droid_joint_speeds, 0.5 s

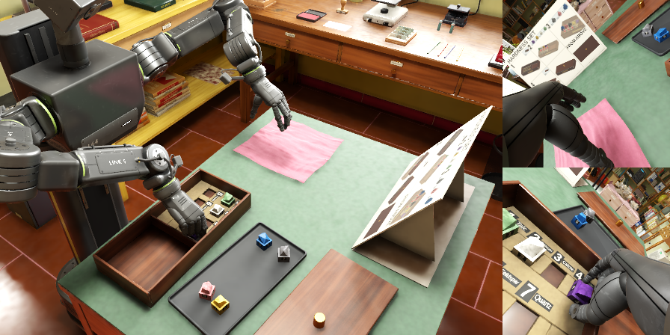R joints 115 31 -123 125 56 -66 105, 473 -78 847, 1 0 -100, 100 0 1, 21, tips 13 16 104, 12 63 105, 6 36 59, -9 34 52, -18 33 47. L joints 138 70 -125 129 78 -69 60, 461 259 970, 0 0 -100, -100 0 0, 81, tips 13 10 103, 18 -89 104, 3 -90 105, -11 -90 102, -24 -88 86. Torso joints 596. Base. Camera 984 -570 1630, -44 63 -64, 82 57 0

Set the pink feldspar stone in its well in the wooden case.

[0.26, 0.05, 0.11, -0.06, 0.39, -0.06, -0.19, 0.73, 0.000, 0.000, 0.000, 0.000, 0.000, 0.000, -0.001, 0.000, 0.002, 0.000, -0.001, 0.005, 0.000, 0.000, 0.002, 0.00, 0.00, 0.00, 0.00, 0.00, 0.00, 0.00, 0.00, 0.000, 0.000, 0.000, 0.000, 0.000, 0.000, 0.000, 0.000, 0.000, 0.000, 0.000, 0.000, 0.000, 0.000, 0.000, -0.001, 0.000, 0.000, 0.000]
